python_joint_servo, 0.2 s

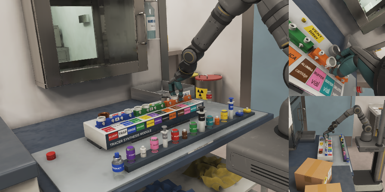R joints -1 26 -5 107 -20 11 19, 559 -34 869, 0 -9 -100, 100 -9 0, 14, tips 11 20 105, 21 46 105, 5 47 105. Torso joints 501. Base. Camera -170 691 1145, 77 -59 -25, -62 -78 -7
arm.servo_j([-0.014, 0.452, -0.080, 1.871, -0.343, 0.184, 0.336])
arm.gripper.move(0.014)
arm.move_thumb(0.011, 0.020, 0.105)
arm.move_index(0.021, 0.046, 0.105)
arm.move_middle(0.005, 0.047, 0.105)
torso.move(0.501)
base.move(0.000, 0.000, 0.000)

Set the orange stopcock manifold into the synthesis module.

arm.servo_j([-0.034, 0.488, -0.105, 1.874, -0.350, 0.153, 0.356])
arm.gripper.move(0.000)
arm.move_thumb(0.015, 0.050, 0.093)
arm.move_index(0.018, 0.035, 0.100)
arm.move_middle(0.005, 0.033, 0.098)
